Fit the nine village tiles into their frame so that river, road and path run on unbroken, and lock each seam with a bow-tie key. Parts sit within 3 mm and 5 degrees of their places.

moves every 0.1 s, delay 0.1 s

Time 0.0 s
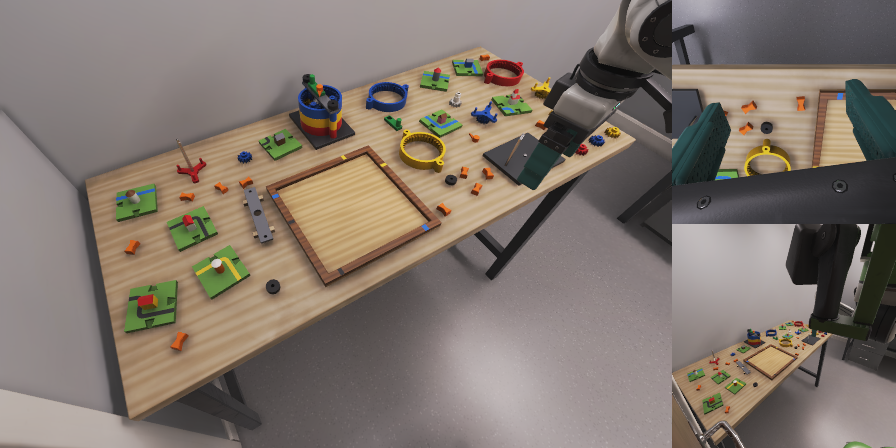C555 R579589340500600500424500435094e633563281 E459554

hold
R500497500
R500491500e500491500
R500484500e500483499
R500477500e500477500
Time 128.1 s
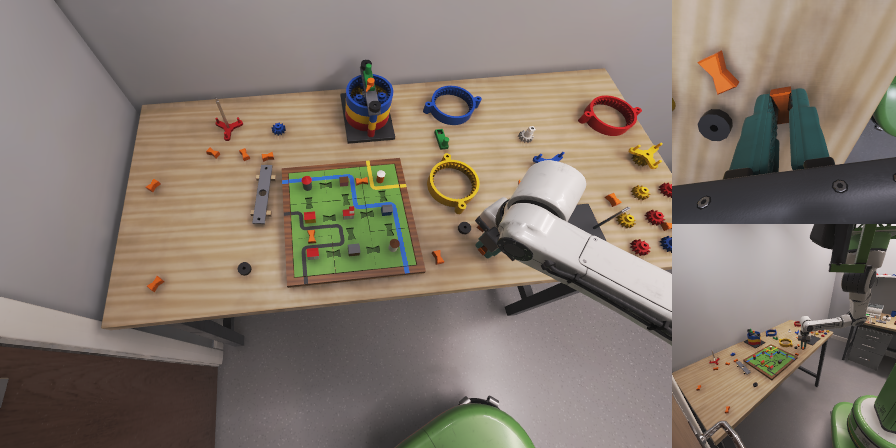C566 R577660310506600504556500417015e626587242 E470565

R500480500
R498469500500501500500
R492462499500502500500
R480464499500505500500
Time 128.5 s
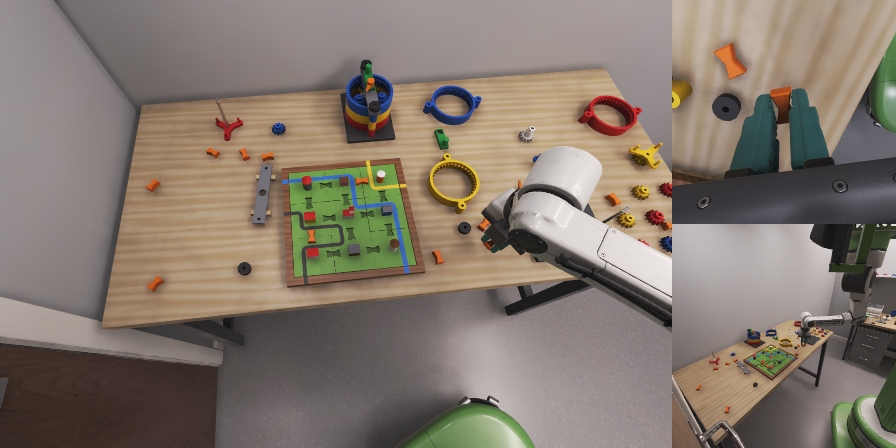C566 R576650310506600504555500416015e627586242 E470565

R468472499500507500500
R455483499499510500500
R447491499499512500500e476516537
R444496499500513500500e481504548
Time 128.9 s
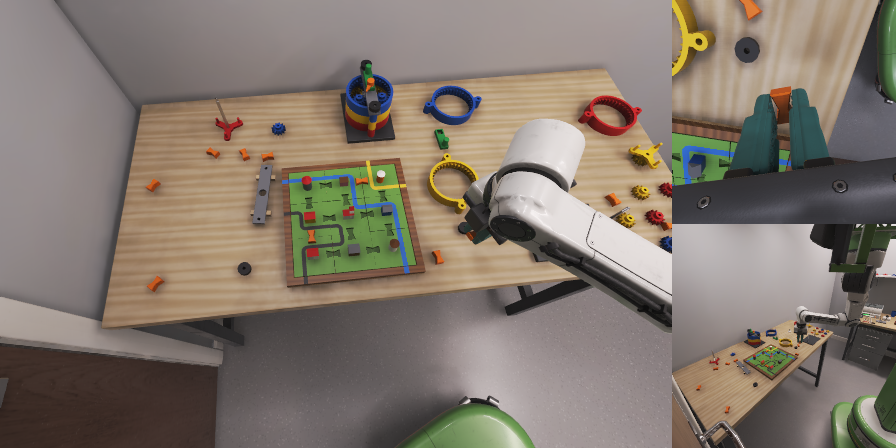C566 R561639310506600503544500410015e621591249 E470565

R444499498500513500500e480498552
R444501498500513500500e475498551
R444502498500513501500e471496550
R447504498500512501500e469495546
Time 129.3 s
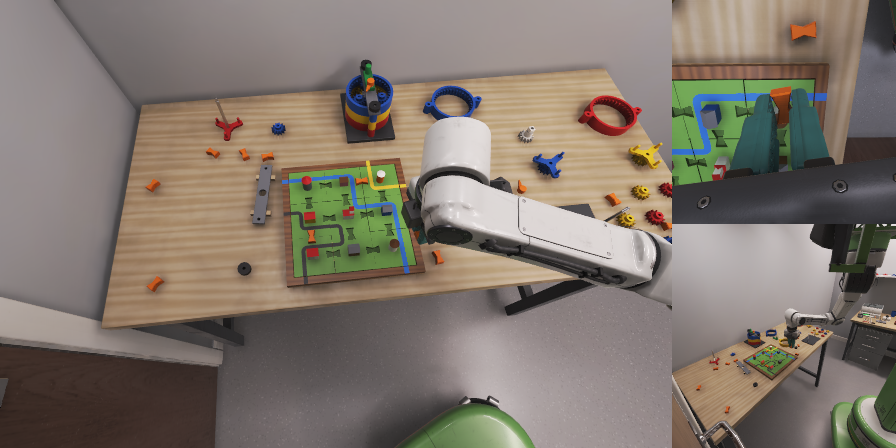C566 R536639309508600502526500403015e611591271 E470565

R453506499500511501500e468497537
R467509499501508501500e477496526
R481510499501504501500e487499513
R493507500500502500500e494501503
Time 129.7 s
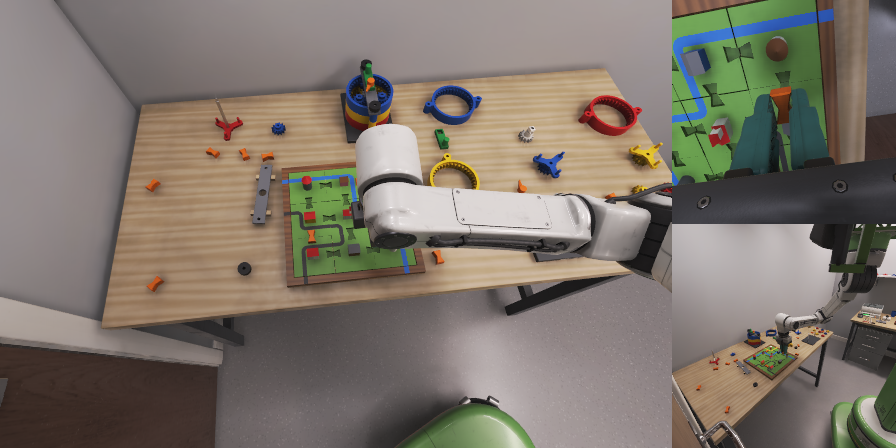C566 R519642308507600501512500401015e599590287 E470565

hold
hold
hold
R501507500
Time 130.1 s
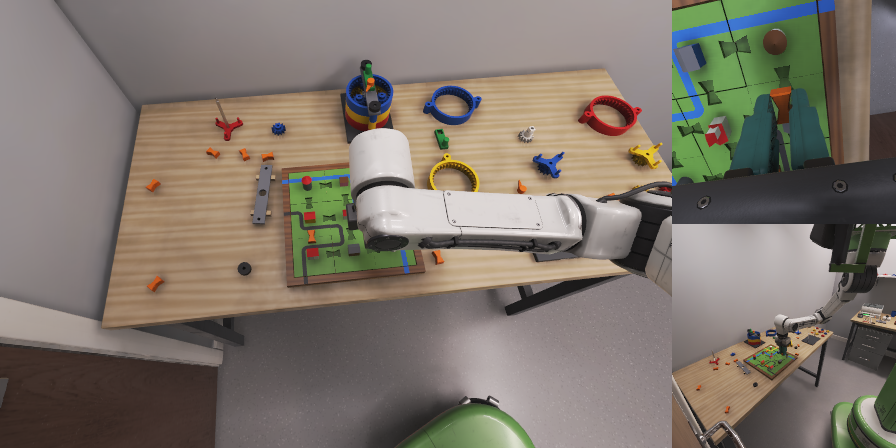C566 R518643308507600501511500401015e597590288 E470565

R502515500
R503522500
R502525500
R501520500
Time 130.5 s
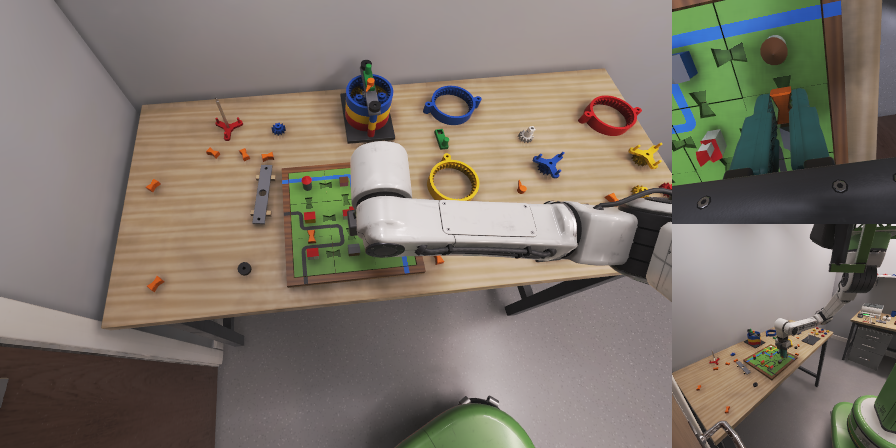C566 R519651308507600501511500401015e597591286 E470565

R500512500
R500508500
R500506499
R500503500
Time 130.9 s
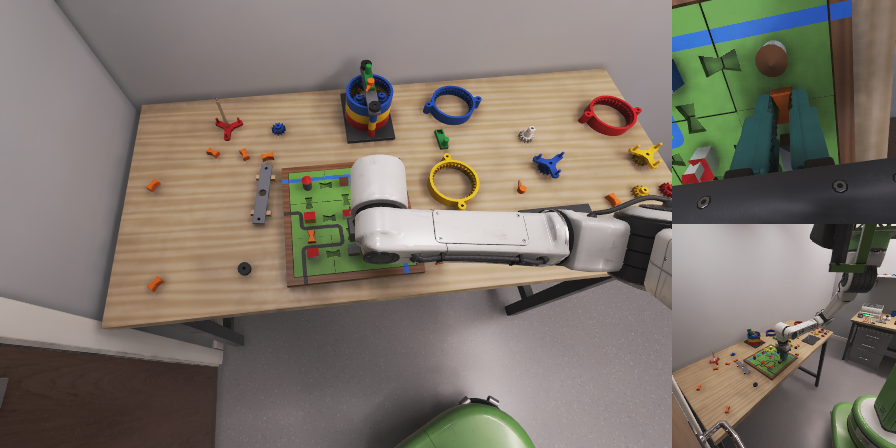C566 R519656308507600501511500401015e597592285 E470565

R500501500
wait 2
R500500500500500500510
R500500500500499500509
hold
R500500500500500500500
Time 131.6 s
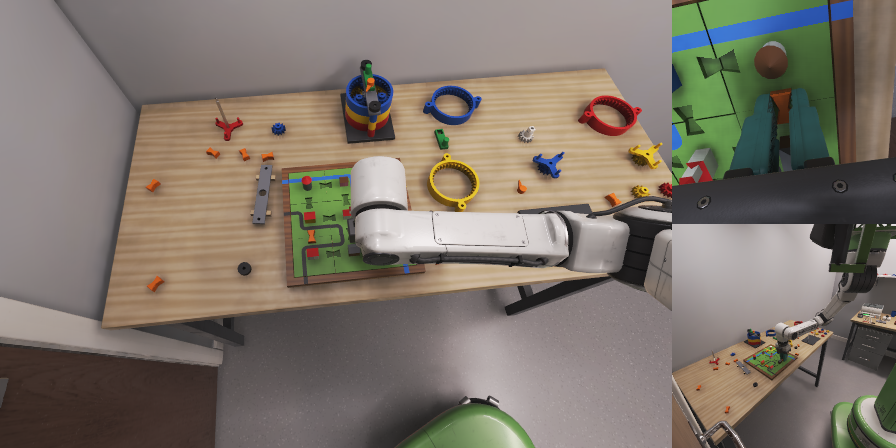C566 R519657308507600501512500401018e597593285 E470565

hold
hold
R500494500
R501485500
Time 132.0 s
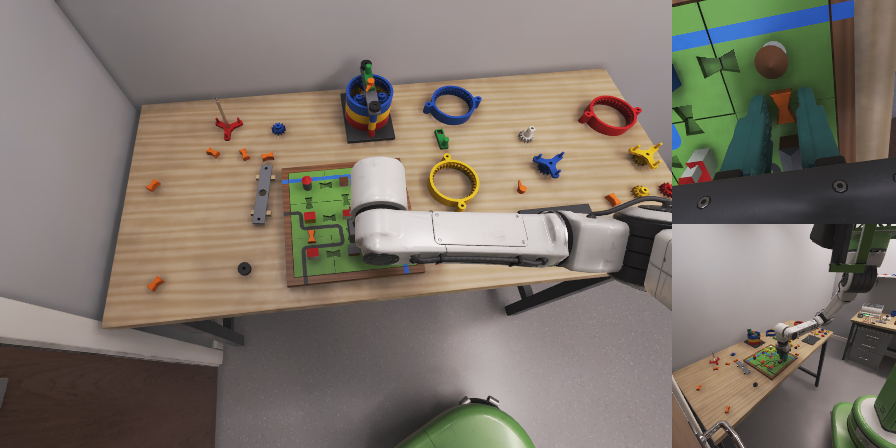C566 R519657308507600501512500401024e597593285 E470565

R506478506
R514475514e513487507
R524478524500500501500e520482506
R535484533
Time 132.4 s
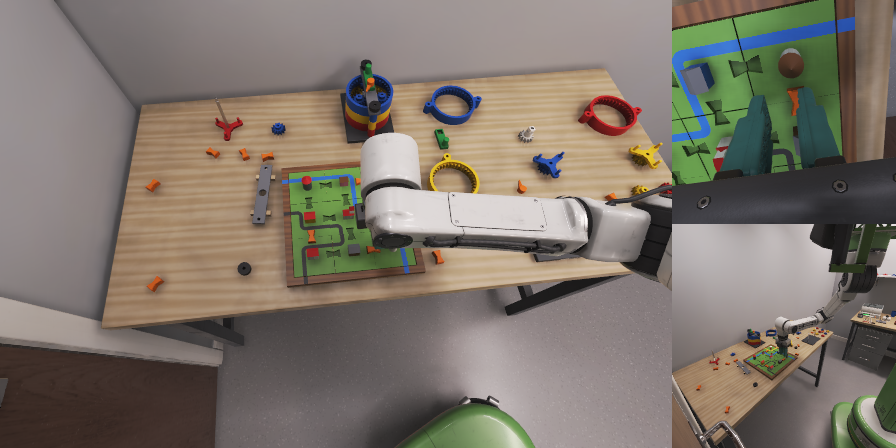C566 R523647312507600501512500401024e600589286 E470565

R542490537
R545495538e524487491
R548498537500499501500e519495484
R549499535e515501481
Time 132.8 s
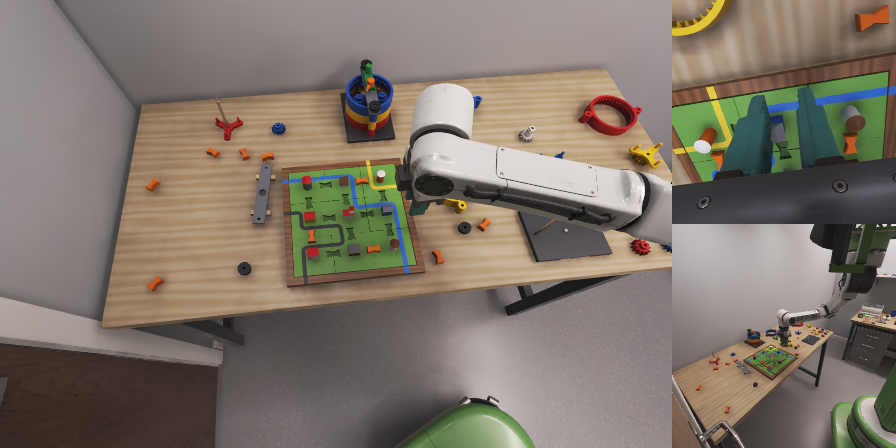C566 R541644329506600501512500401024e610582285 E470565

R551500531e513502482
R553500529500500500500e514497486
R554499526e511500485
R555499522500500501500e511498486
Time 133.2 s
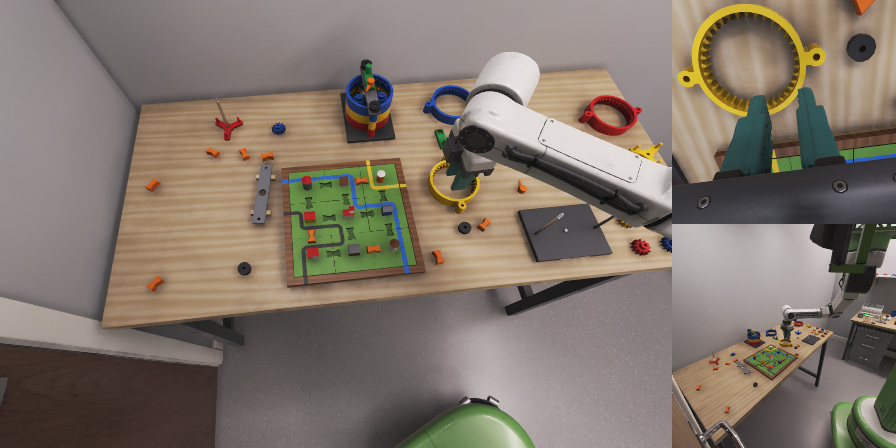C566 R564644342505600501513500401024e617582278 E470565

R556500518e509501485
R559500515501499500500e508500486
R558500511500499500500e511496487
R559499507e508499487
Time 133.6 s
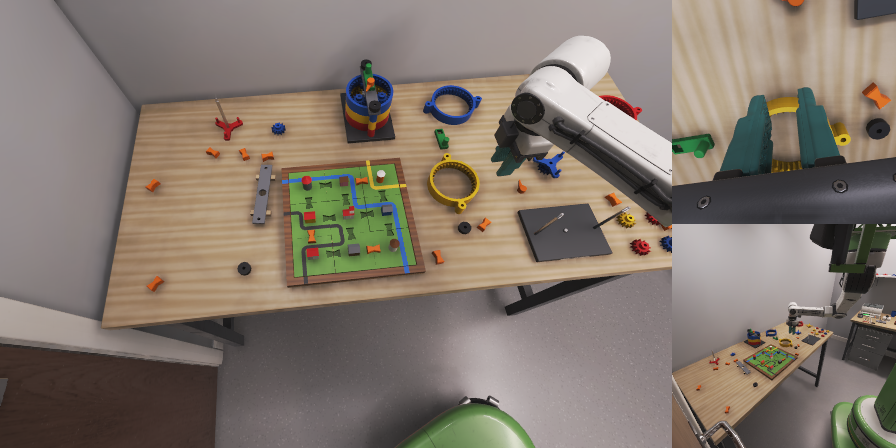C566 R588644350504600501513500401024e621582272 E470565

R560500502500500501500e507500485
R559500498e511494485
R559499494501499500500e509498485
R559499490e506502484
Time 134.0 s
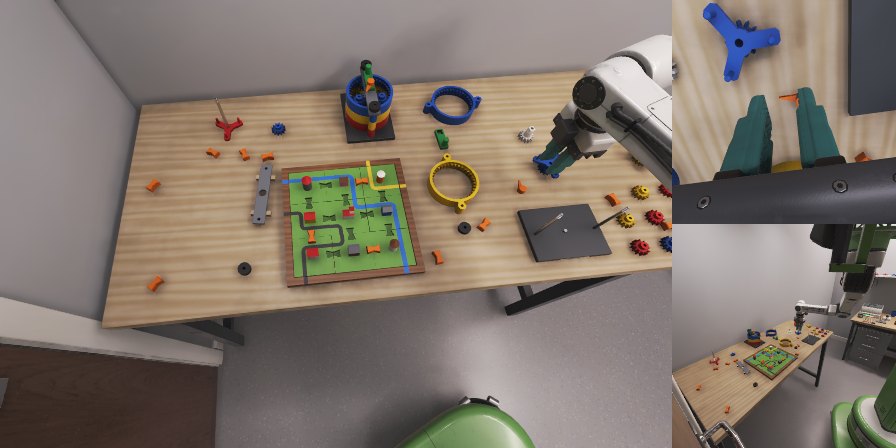C566 R614644350502600500514500401024e625580266 E470565

R558500486500500500500e509497485
R557500483500500501500e511492486
R556499480e506499485
R555500476e505500485
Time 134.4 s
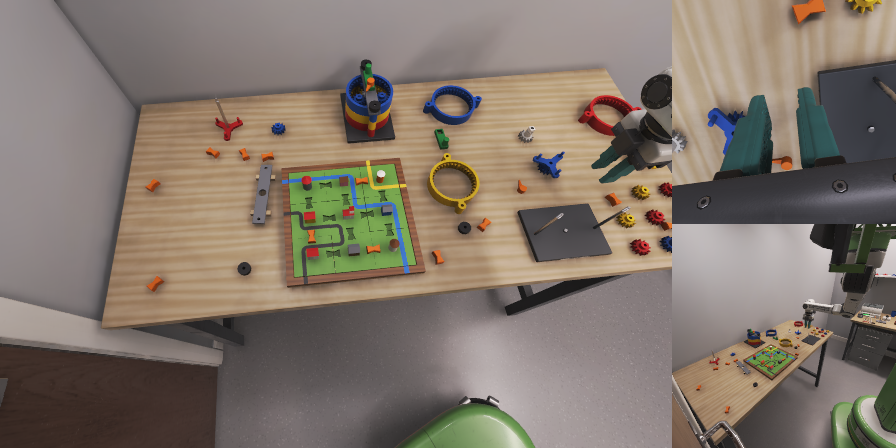C566 R640644344501600501515501401024e629579259 E470565

R553501474e508495486
R554500472500499500500e509492487
R550503471e504499490
R545506471e502502492
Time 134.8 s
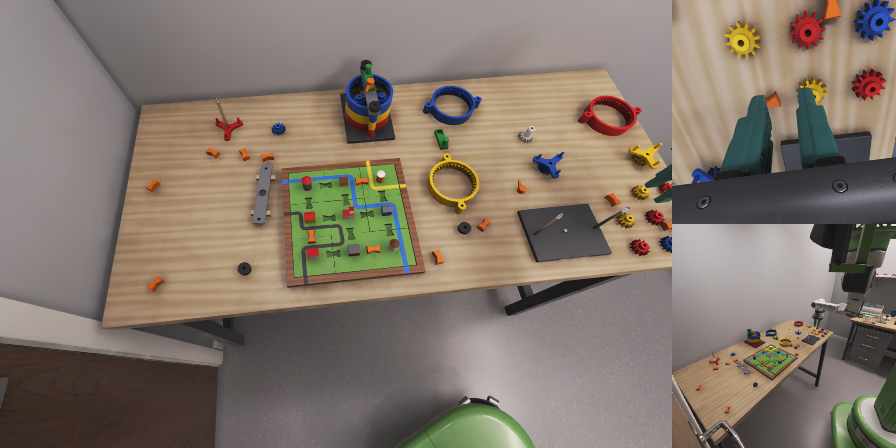C566 R663644333500600501515501401024e632577253 E470565

R535510476500500500500e502499495
R523512484e502498498
R511510493e500500501
R503505498
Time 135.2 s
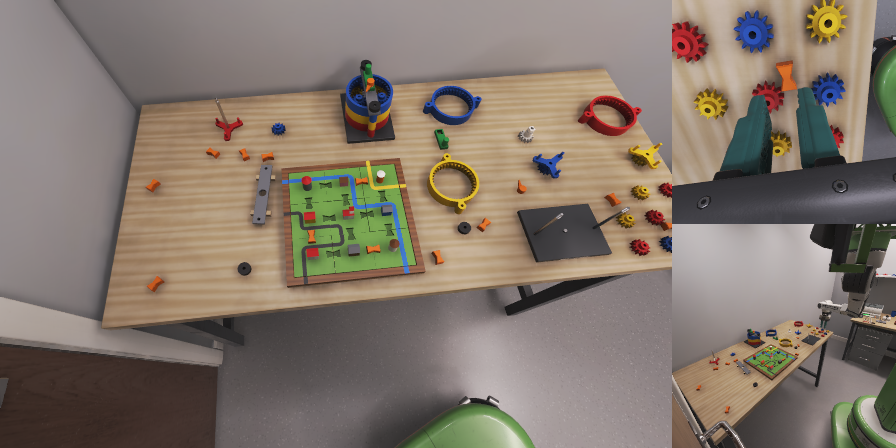C566 R676649324500600501516501401024e632577251 E470565

hold
hold
R501507499499501500496
R503515499
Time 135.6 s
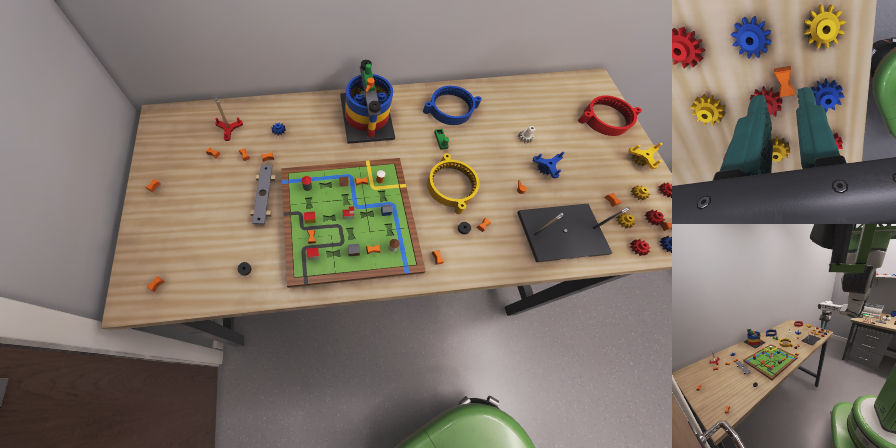C566 R677650324500600501515501401024e632577251 E470565

R502520500
R501521500
R500517500
R500511500501500500489
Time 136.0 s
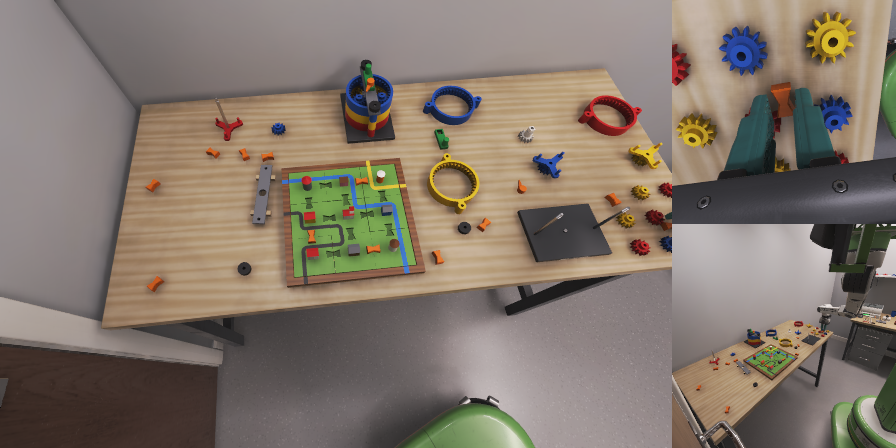C566 R677658323500600500515500401020e631578254 E470565

hold
hold
hold
R499502499
R499493499
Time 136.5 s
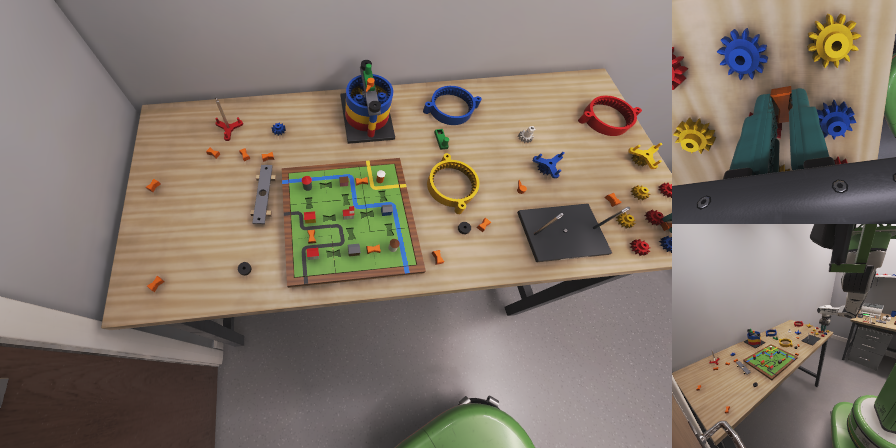C566 R677659324500600501515501401015e630579255 E470565

R499482499
R497469502500499500500
R490464505500497500500e505496490
R474470511499493500500
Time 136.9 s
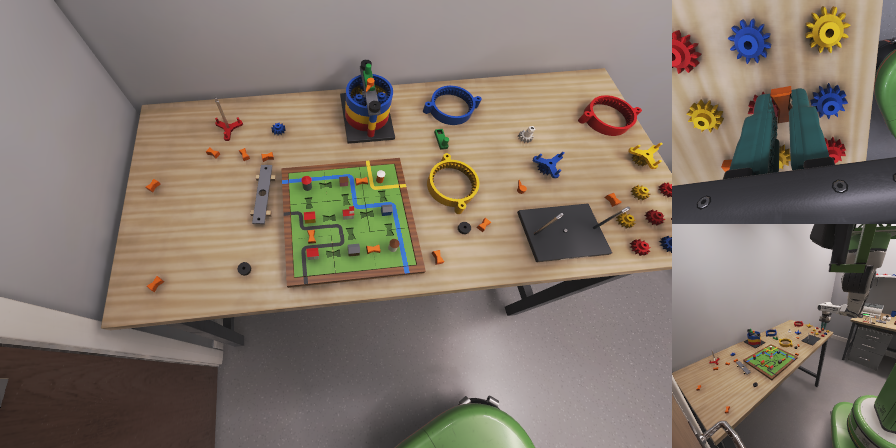C566 R676650324500600501516501401015e632577252 E470565

R460479517499489500500
R450488521500486500500
R446495520500484501500
R444499518500483501500
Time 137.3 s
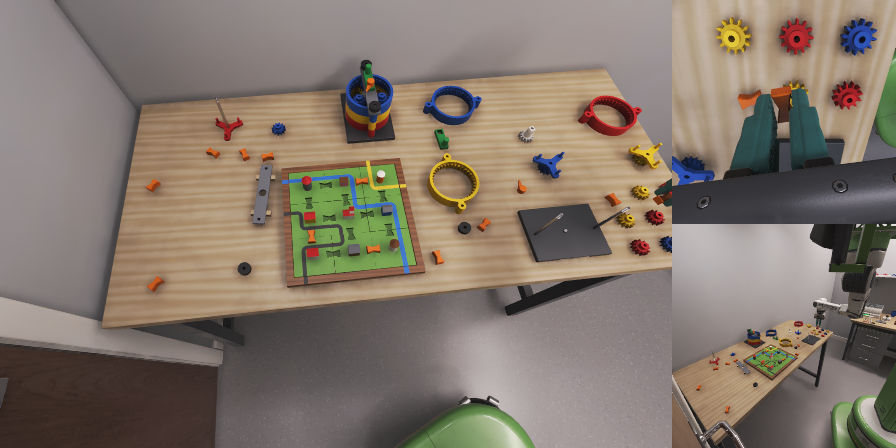C566 R658642332501600500533500406015e632578250 E470565

R444500517500483500500e491511507
R443500515500484500500e490511508
R442500512500484501500e491509508
R443499509500483501500e492507508
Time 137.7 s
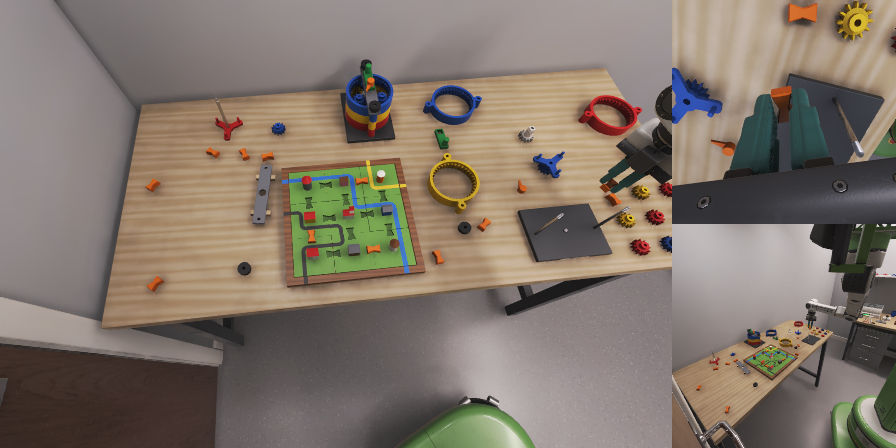C566 R634642338501600500555500417015e628583252 E470565

R442500507500483500500e491507510
R442500505500483500500e491507510
R442500502500483500500e491507511
R442500499500483500500e490507511
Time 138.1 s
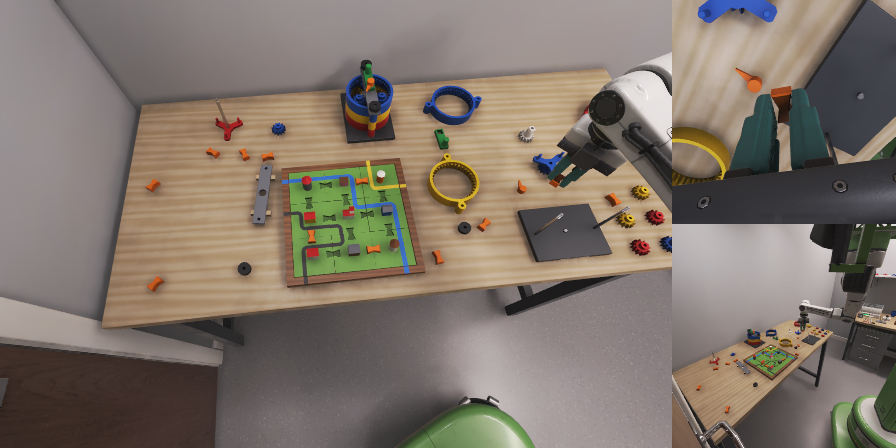C566 R608642341500600500575500434015e624586256 E470565

R442500497500483501500e490506511
R442500494500483501500e490506512
R443500491500483500500e489506513
R443500489500483500500e487506513
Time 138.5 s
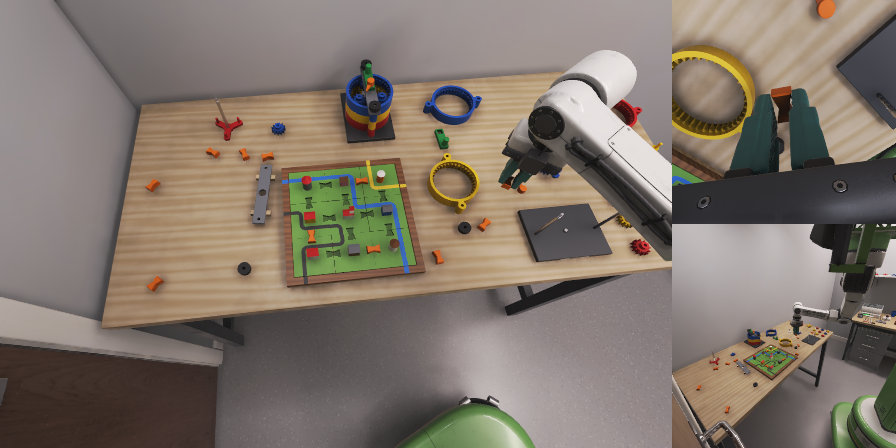C566 R583642339500600501589500455015e620588260 E470565

R443500487499483500500e486506514
R444500484500483500500e486506514
R445500481500483500500e485507514
R445500479500484500500e484506516
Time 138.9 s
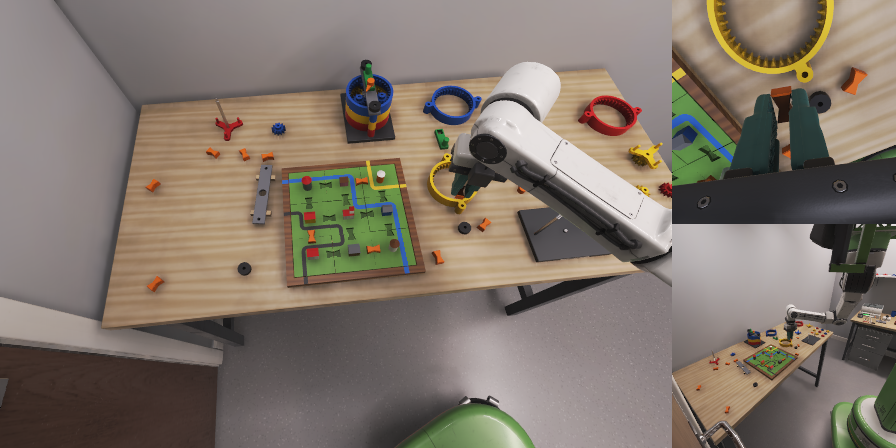C566 R559642333501600501598500479015e614591266 E470565

R446500478500484501500e490495524
R449501477500485501500e490493525
R455502477499486500500
R465503482499490500500
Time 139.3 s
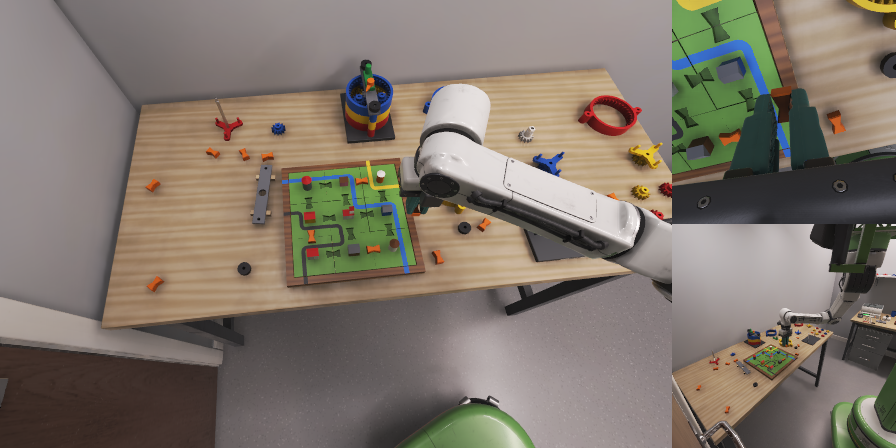C566 R536642323500600501600500503015e609591276 E470565

R478503488500494501500
R490502494500497501500
hold
hold
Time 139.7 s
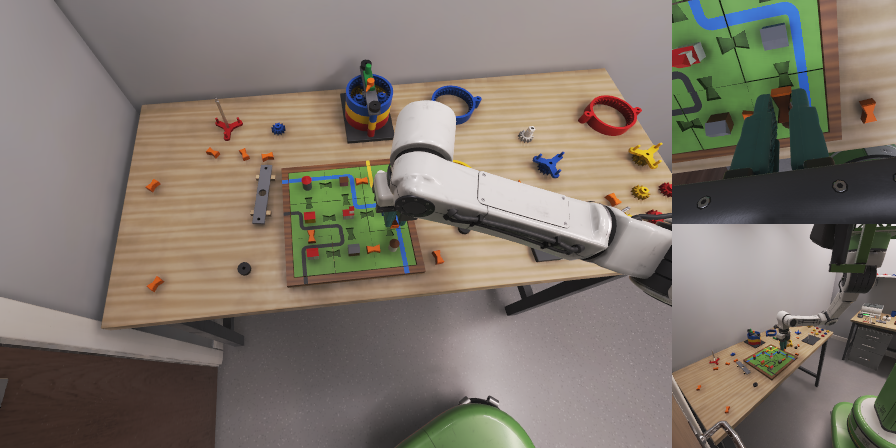C566 R528643318500600500599500511015e604592279 E470565

hold
R500512502
R500523503
R500527502501499500500
R500525500501499500500
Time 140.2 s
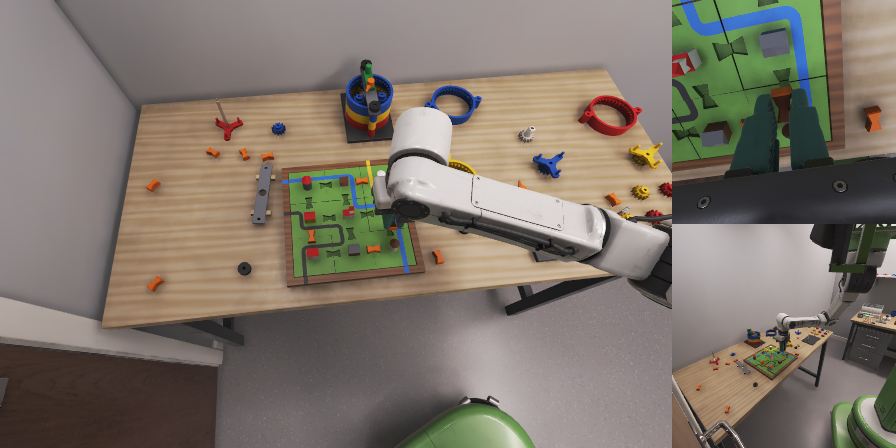C566 R528648319500600500599500511015e603593279 E470565

R500518500
R500510500
R500507500
hold
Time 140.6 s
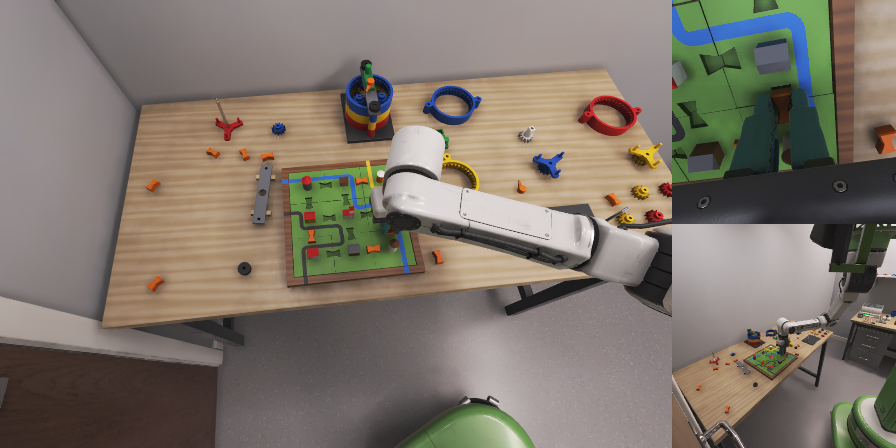C566 R528655319499600501599500512015e603594277 E470565

hold
hold
R500502499499500500510
R500502499499500500509
hold
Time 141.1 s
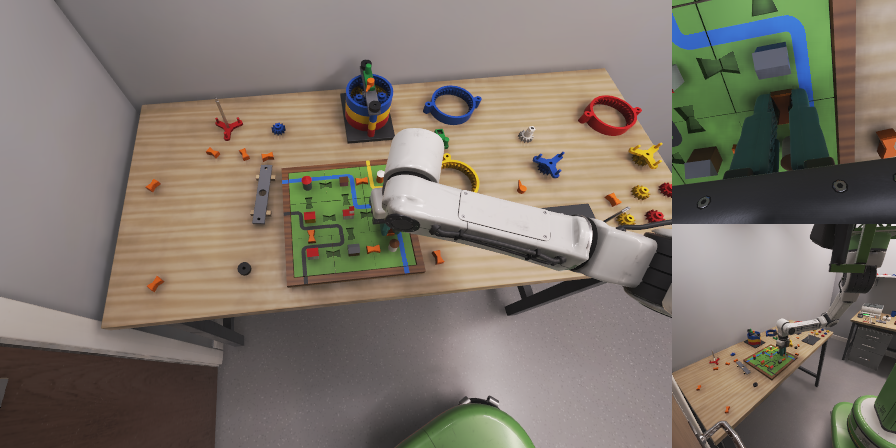C566 R528656319500600501599500512015e602594277 E470565

hold
hold
hold
R500497500
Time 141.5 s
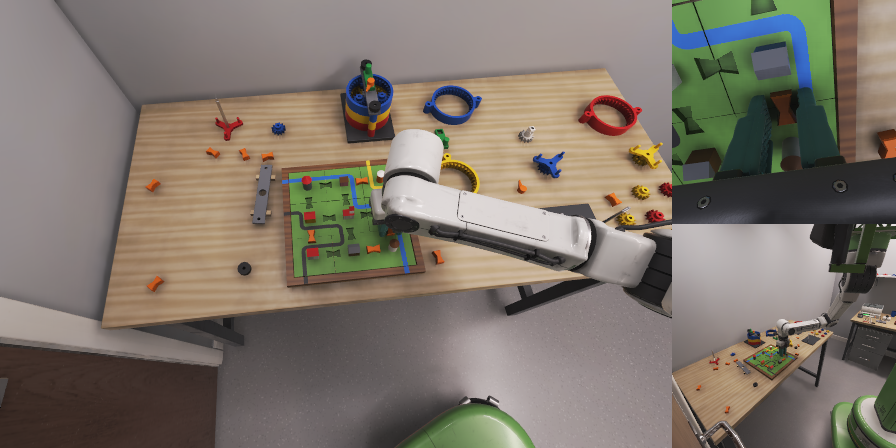C566 R528657319500600500599500512024e602594277 E470565

R500489500
R503480500500501500500
R513474501500506500500
R524474502500512500500
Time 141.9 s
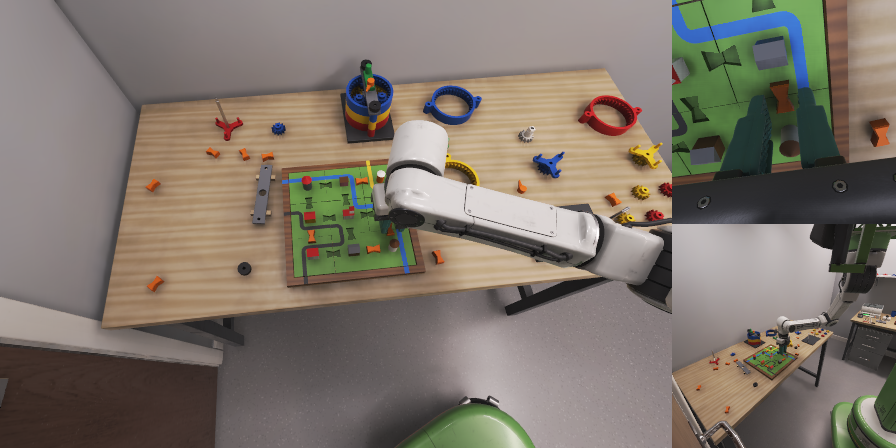C566 R529651319500600500599500510024e603593278 E470565

R536480502500518500500
R545488504500523500500e520500470
R550494504500525500500e519501467
R551498504500525500500e517500468
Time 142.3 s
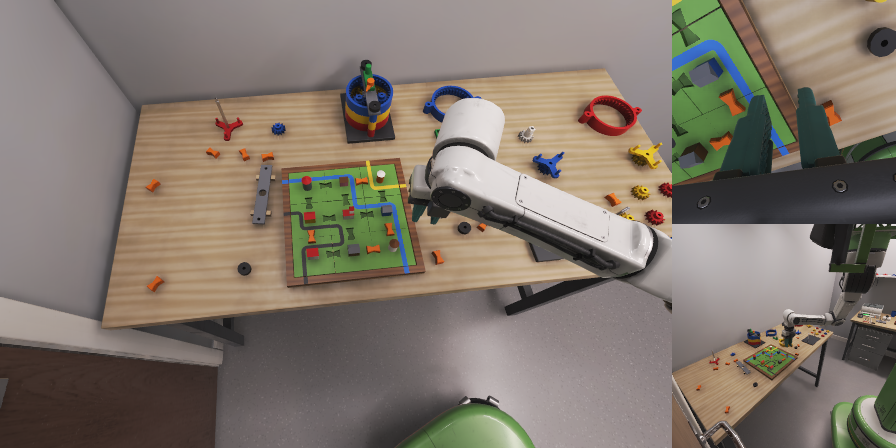C566 R545644321500600501598501481024e611592269 E470565

R551501504499524499500e515500469
R550502504499524500500
R547505503500523500500
R542508503500521499500
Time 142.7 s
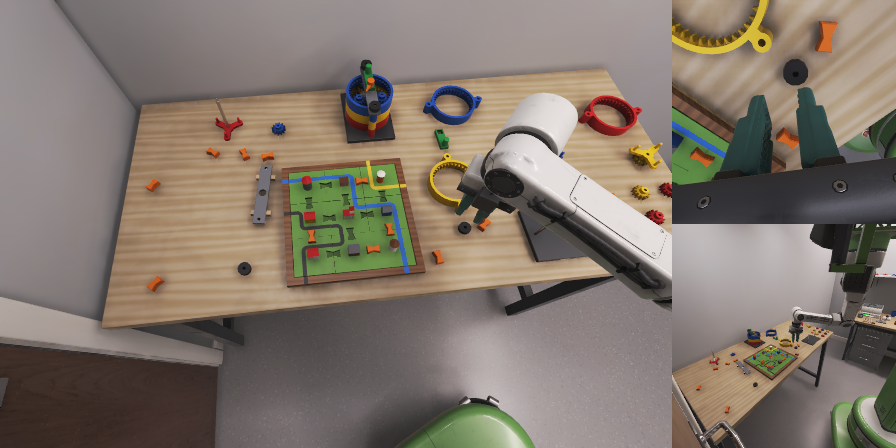C566 R567644322499600500585501447024e618592255 E470565

R530511503500515499500
R517512502500508500500
R507508500500503500500
hold
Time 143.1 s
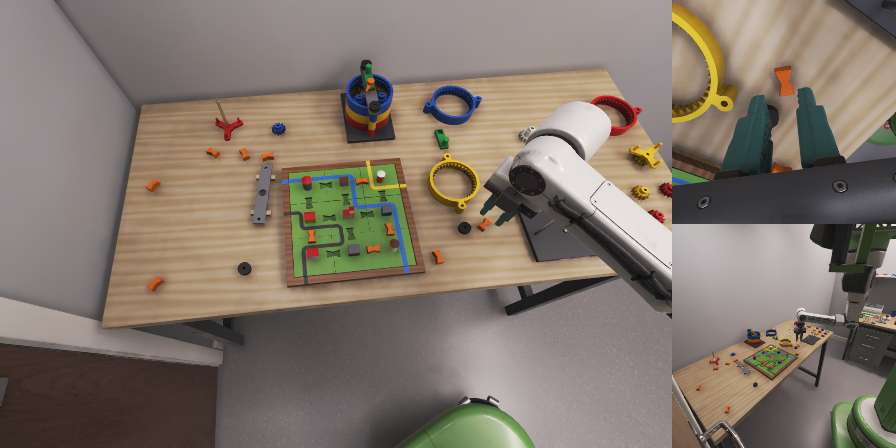C566 R578649323500600500573500432024e619593248 E470565

hold
hold
R500507500500501500500
R501515501
R501520501
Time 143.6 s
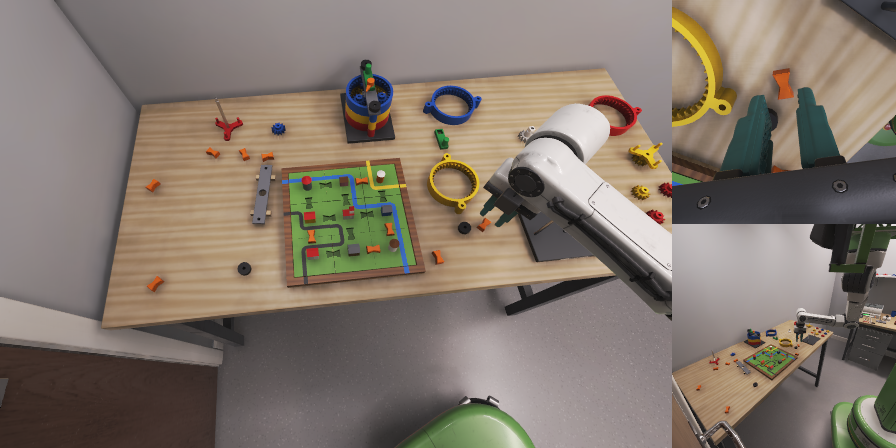C566 R579650323500600500573500431024e619593248 E470565

R500522500
R499517500
R500510500500500500485
R500505499
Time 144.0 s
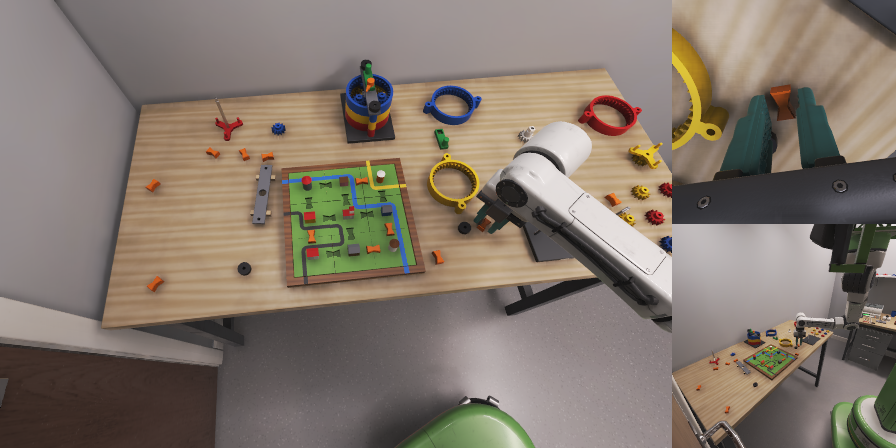C566 R579659324500600500572500431024e617595247 E470565

hold
hold
hold
hold
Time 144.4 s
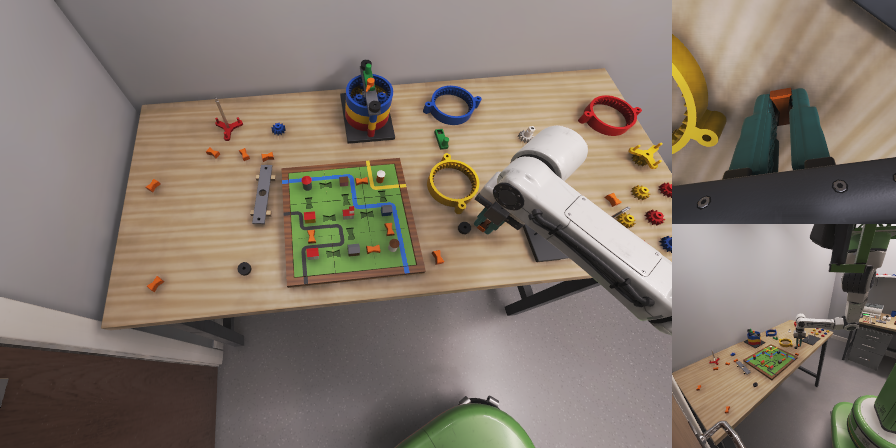C566 R579660323500600500572500431015e617595247 E470565

R500497500
R500488500
R499478500
R495469499500502500500
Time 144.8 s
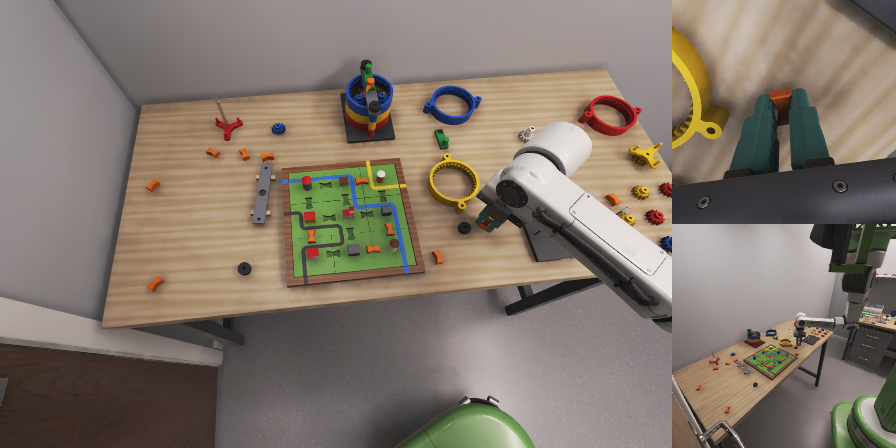C566 R579657323500600500572500431015e618595247 E470565

R488465497500504500500
R473470494500507500500e496501510
R457480491500510500500e499497521
R446490489500513500500e497495529
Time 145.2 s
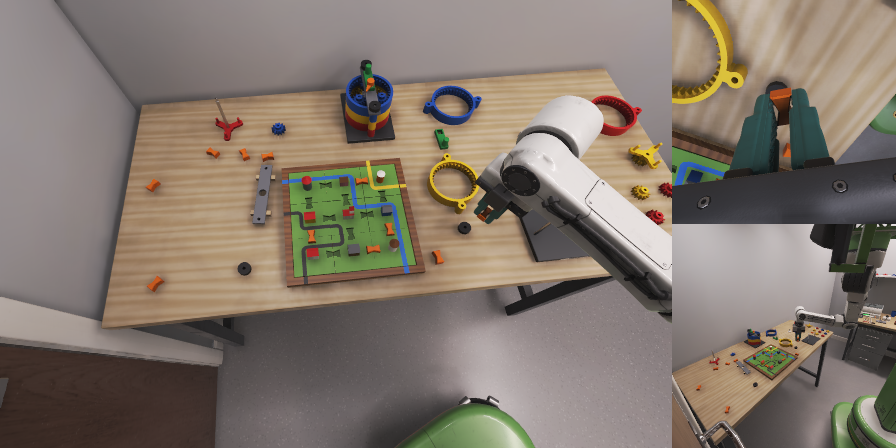C566 R570644322500600501567501425015e618594250 E470565

R443496488500514500500e490498532
R440499487500514500500e484501534
R440500486500515500500e480501536
R441500487499515501500e477499539
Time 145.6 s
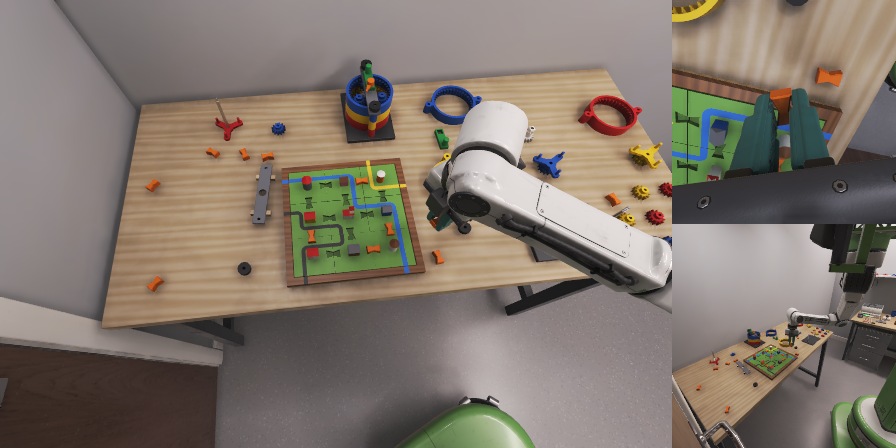C566 R545642316501600501550500413015e614593263 E470565

R441500487500515501500e473497542
R441500487500515501500e468497543
R441500487500515501500e462498540
R444500488500514501500e457502531
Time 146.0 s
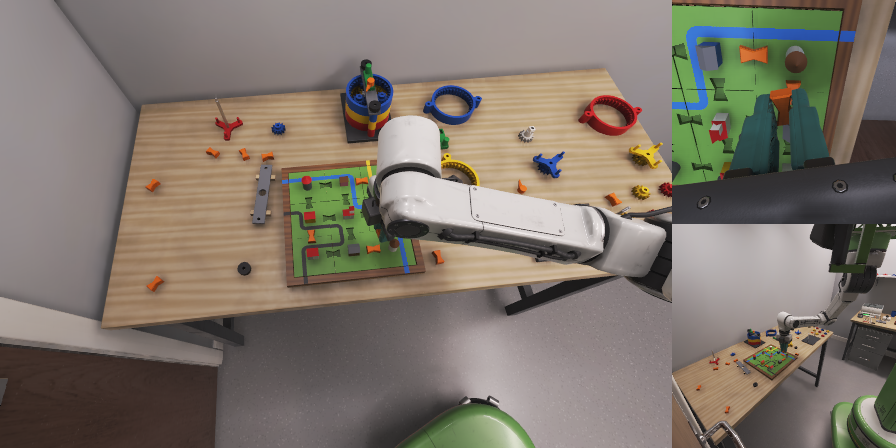C566 R519642310500600500530500404015e602592281 E470565

R448501489500513500500e457503523
R461503491500510500500e467499519
R475504495500506501500e480499511
R488502498500503501500
